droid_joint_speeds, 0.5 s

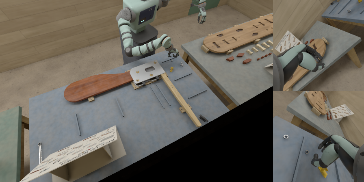R joints 62 38 -30 97 90 -96 32, 568 -90 57, -1 -1 -100, 66 75 -1, 12, tips 14 22 91, 14 56 92, 6 37 62. L joints 83 111 -68 124 106 -58 45, 467 356 149, 0 0 -100, -98 20 0, 12, tips 13 -27 104, 18 -52 105, 3 -52 105. Torso joints 192. Base. Camera 1019 -820 845, -42 31 -85, 62 78 -3

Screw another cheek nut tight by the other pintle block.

[-0.04, -0.02, 0.00, -0.03, -0.02, 0.05, -0.10, 0.85, 0.000, 0.000, 0.000, 0.000, 0.000, 0.000, 0.000, 0.000, 0.000, 0.00, 0.00, 0.00, 0.00, 0.00, 0.00, 0.00, 0.84, 0.000, 0.000, 0.000, 0.000, 0.000, 0.000, 0.000, 0.000, 0.000, 0.000, 0.000, 0.000, 0.000]
